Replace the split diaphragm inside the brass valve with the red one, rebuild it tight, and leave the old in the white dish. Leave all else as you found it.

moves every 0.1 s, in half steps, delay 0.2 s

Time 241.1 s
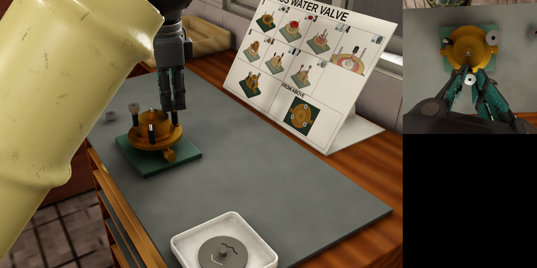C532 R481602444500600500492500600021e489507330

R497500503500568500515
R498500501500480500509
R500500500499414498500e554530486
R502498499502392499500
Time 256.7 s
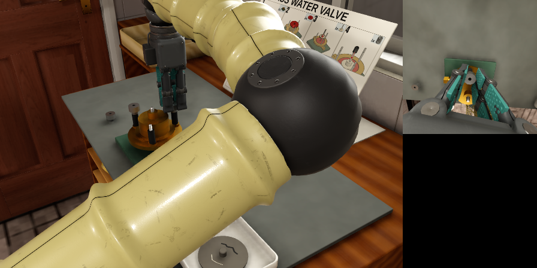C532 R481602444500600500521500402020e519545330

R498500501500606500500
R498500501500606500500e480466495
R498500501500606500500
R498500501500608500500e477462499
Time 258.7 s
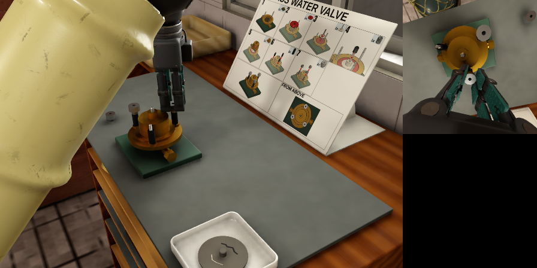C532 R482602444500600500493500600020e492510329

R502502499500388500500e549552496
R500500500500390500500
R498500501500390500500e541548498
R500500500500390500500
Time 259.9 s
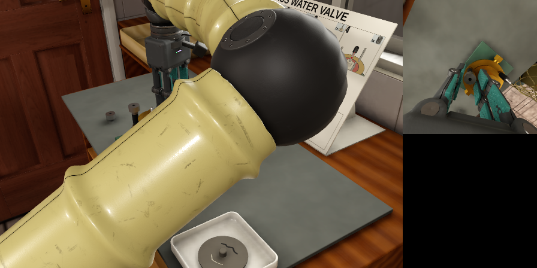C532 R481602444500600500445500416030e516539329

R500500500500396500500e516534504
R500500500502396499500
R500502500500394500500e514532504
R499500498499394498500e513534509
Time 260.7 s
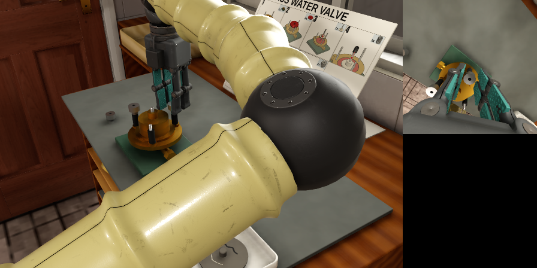C532 R481602444500600500585500447030e522553331

R500500500500470500500e505512503
hold
hold
hold
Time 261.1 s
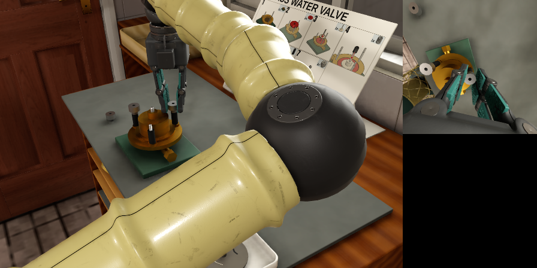C532 R481602444500600500600500496020e524557332

R500500500500544500500
R500500500500588500500e492476494
R498500501500604500500
R498500501500606500500e490472495
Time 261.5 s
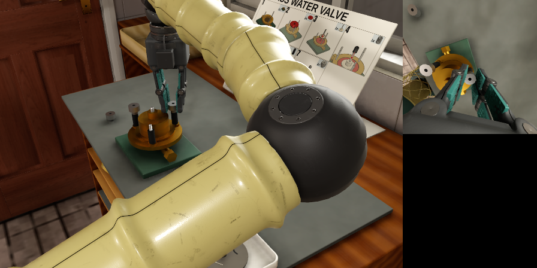C532 R481602444500600500599500484020e523556332

R498500501500606500500
R500500500500604500500e488472495
R500500500500604500500
R500500500500606500500e486470496
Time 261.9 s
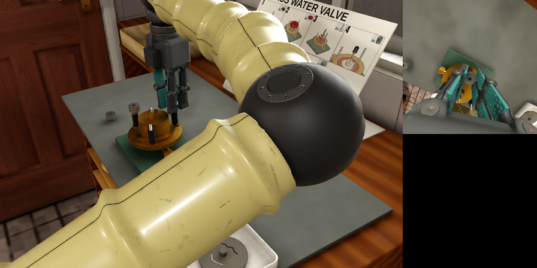C532 R481602444500600500558500418020e521549331

R498500501500606500500
R498500501500604500500e484466496
R498500501500604500500
R498500501500604500500e480466497
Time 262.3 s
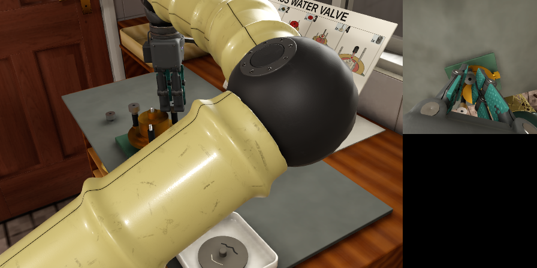C532 R481602444500600500483500402020e518542330

R498500501500606500500
R498500501500606500500e477464499
R498500501500604500500
R498500501501604502500e475462499
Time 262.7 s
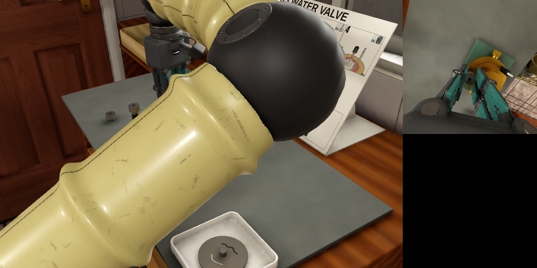C532 R481602444500600500418500443020e514535329

R498500501501604502500
R498500501500606500500e469460501
R498500501500606500500
R498500501500604500500e463458502
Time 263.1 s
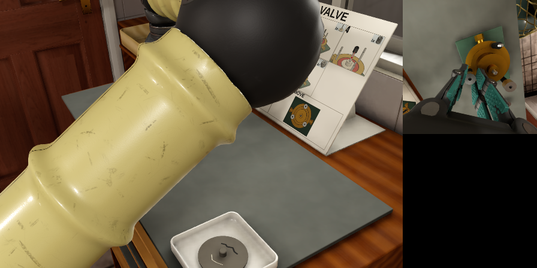C532 R481602444500600500402500518020e508526328

R498500501500604500500
R498500501501604502500e456456505
R499500502500604500500e454458505
R497500503500604500500
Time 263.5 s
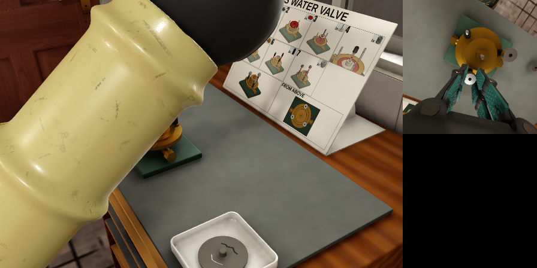C532 R481602444500600500443500582020e500517328

R497500503500606500500e445456510
R497500503500602500500
R499500502500584500500e451466510
R499500502500562500500
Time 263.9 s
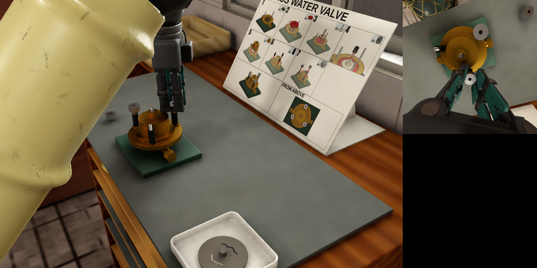C532 R482602444500600500519500598020e489507330

R499500502500534500500
hold
hold
R497500503500546500500e473486508
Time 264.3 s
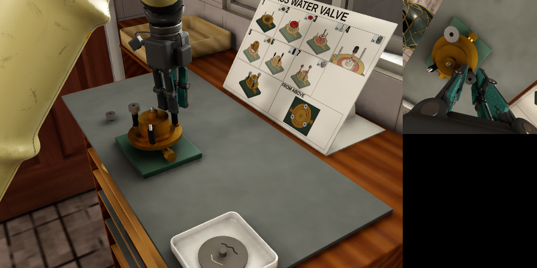C532 R482602444500600500562500579020e481502332

R497500503500592500500
R497500503500608500500e423464521
R497500503500602500500
R497500503500566500500
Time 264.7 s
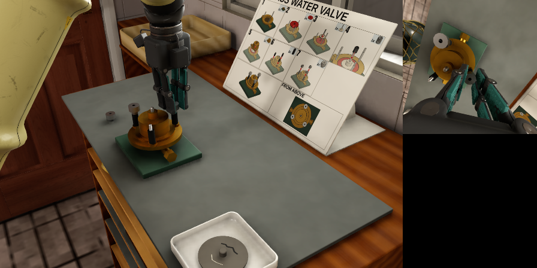C532 R482602444500600500584500554020e474498333

R497500503500528500500
Re498498501
hold
hold
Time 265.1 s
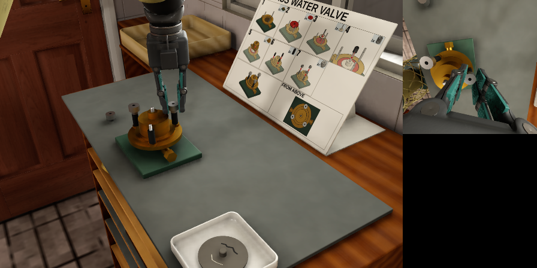C532 R482602444500600500600500509021e464494336

R496500501500496500514
R497500503500488500509e488496503
R496500501500458500500e500500500
R496500501500424500500
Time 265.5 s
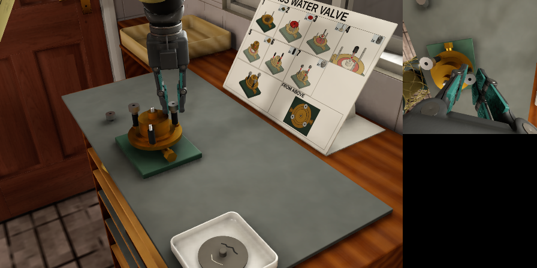C532 R482602444500600500600500509021e464494336

R496500501500404500500e567526480
R496500501500394500500
R500500500500390500500e581540478
R501500502500390500482
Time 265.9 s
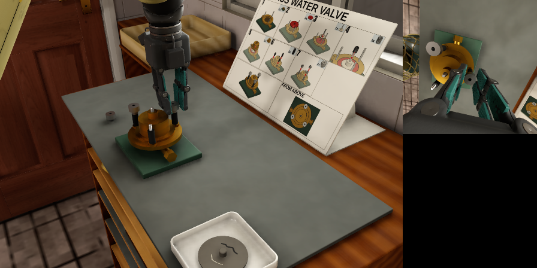C532 R481602444500600500585500552034e470496335

R502500499500418500500
R501500502500464500500e527518494
R499500502501492502500
hold
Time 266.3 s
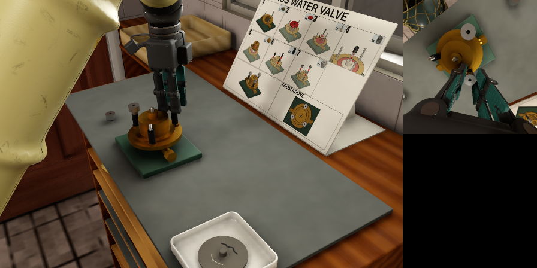C532 R481602444501600500527500596021e483503331

hold
R497500503500536500500
R497500503500572500500e453472512
R497500503500586500500
